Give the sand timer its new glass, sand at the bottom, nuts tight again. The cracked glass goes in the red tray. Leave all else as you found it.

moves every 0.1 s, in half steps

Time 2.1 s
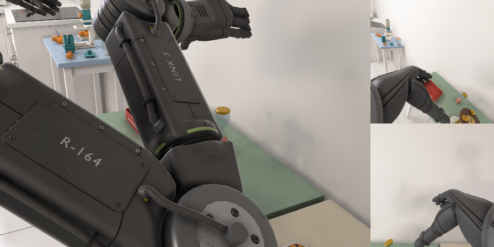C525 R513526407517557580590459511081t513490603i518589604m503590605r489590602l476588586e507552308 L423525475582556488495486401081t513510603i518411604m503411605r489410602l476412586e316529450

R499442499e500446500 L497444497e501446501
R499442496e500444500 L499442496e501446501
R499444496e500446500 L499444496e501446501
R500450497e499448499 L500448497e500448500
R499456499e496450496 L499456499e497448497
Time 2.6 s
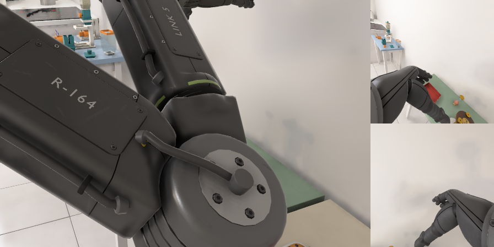C525 R513515406517557580590459511081t513490603i518589604m503590605r489590602l476588586e507540308 L423514475582556488495486401081t513510603i518411604m503411605r489410602l476412586e316518450

R499468499e495460494 L499468499e496458496
L497480497
hold
hold
hold
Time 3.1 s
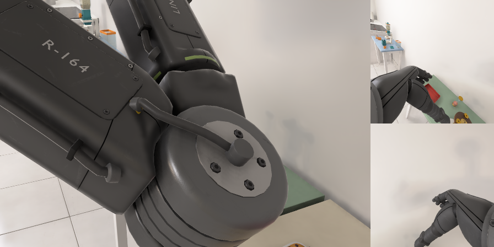C525 R513511406517557580590459511081t513490603i518589604m503590605r489590602l476588586e506535307 L423510475582556488495486401081t513510603i518411604m503411605r489410602l476412586e316512449

hold
L499498499
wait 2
L502506496503504503500
L507518493509508510500
L515538489516516518500e512504508
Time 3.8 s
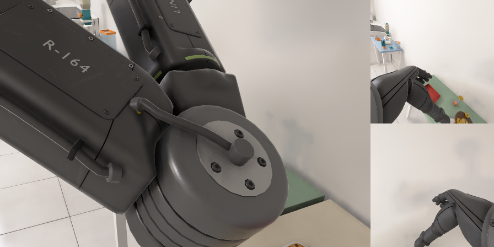C525 R513511407517557580590459511081t513490603i518589604m503590605r489590602l476588586e506535307 L423511475581557487493488401081t513510603i518411604m503411605r489410602l476412586e316513449

L520558484526526528500e515502511
L524576478534536537500e517500512
L525594471541546544500e522500515
L524608467547556551500e525500518
L519620461552562556500e528500518
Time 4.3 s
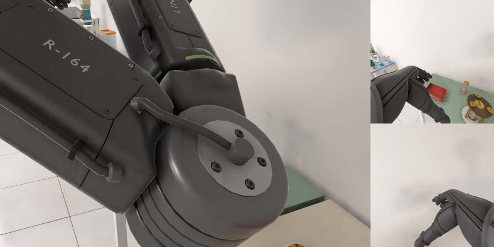C525 R513511407517557580590459511081t513490603i518589604m503590605r489590602l476588586e506535307 L427528471559579486468507405081t513510603i518411604m503411605r489410602l476412586e320513452

L512626459557568559500e529496520
L502628458558572560500e528496518
L492626459558576560500e525494518
L482618462556576557500e523490517
L474608466552572553500e522490515
